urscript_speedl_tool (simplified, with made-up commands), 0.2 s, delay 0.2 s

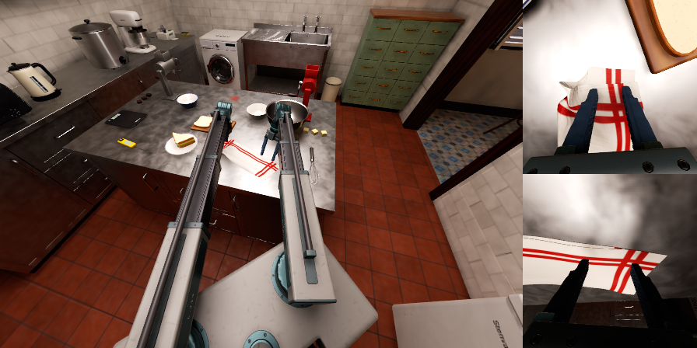R 33 665 659, -28 88 -38, 81 1 -58, 60. L -222 687 798, -19 97 13, 54 -1 84, 34. Camera 703, 0 78 63, 100 0 0

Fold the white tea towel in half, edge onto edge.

right: speedl(in_tool([0.000, 0.000, 0.000, 0.00, 0.00, 0.00]), a=5)
right: rq_move(62)
left: speedl(in_tool([0.004, -0.004, 0.001, -0.01, -0.01, 0.02]), a=5)
left: rq_move(146)
